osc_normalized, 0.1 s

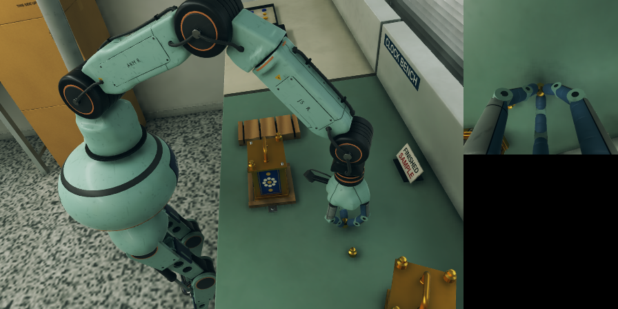R 444 -394 34, -1 0 -100, 99 13 -1, 9, tips 0 -13 146, 11 6 146, -10 6 146. Base. Camera 121 -826 755, 15 73 -66, 93 -34 -17

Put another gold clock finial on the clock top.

[-0.034, 0.063, 0.103, 0.004, 0.003, 0.215, 1.00, 0.000, 0.000, 0.000, 0.000, 0.000, 0.000, 0.000, 0.000, 0.000, 0.000, 0.000, 0.000]
